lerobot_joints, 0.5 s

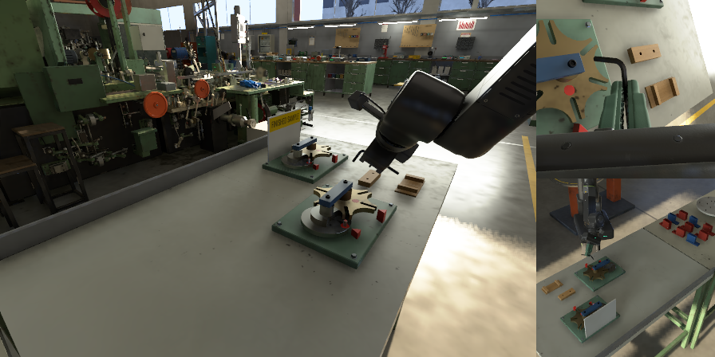R joints 16 28 117 -135 20 -87, 565 -148 158, 64 -43 -64, 12 -76 64, 4. Torso joints 476. Base. Camera 171 309 376, 81 -40 -43, -45 -89 -1
{"j1.pos": 15.5, "j2.pos": 28.4, "j3.pos": 117.0, "j4.pos": -135.2, "j5.pos": 20.0, "j6.pos": -86.7, "grip.pos": 4, "t1.pos": 476.2, "forward.pos": 0.0, "left.pos": 0.0, "turn_left.pos": 0.0}

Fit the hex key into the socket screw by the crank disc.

{"j1.pos": 5.3, "j2.pos": 28.2, "j3.pos": 122.7, "j4.pos": -135.1, "j5.pos": 32.4, "j6.pos": -98.6, "grip.pos": 0, "t1.pos": 476.2, "forward.pos": 0.1, "left.pos": 0.0, "turn_left.pos": 0.0}
